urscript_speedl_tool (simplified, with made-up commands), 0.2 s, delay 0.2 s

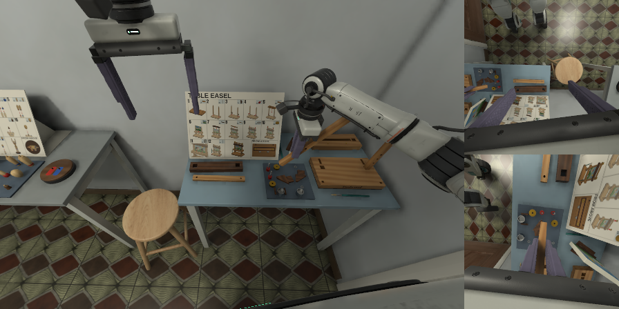R 228 468 434, 4 100 2, 5 -2 100, 18. L -151 223 335, 0 100 0, -99 0 -15, 128. Base. Head -8 48. Camera 1359, 0 74 67, 100 0 0

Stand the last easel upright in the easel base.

right: speedl(in_tool([-0.221, 0.071, 0.085, 0.01, -0.68, -0.06]), a=5)
right: rq_move(254)
left: speedl(in_tool([0.000, 0.000, 0.000, 0.00, 0.00, 0.00]), a=5)
left: rq_move(0)
set_base([0.000, 0.000, 0.00])
set_head([0.00, 0.00])
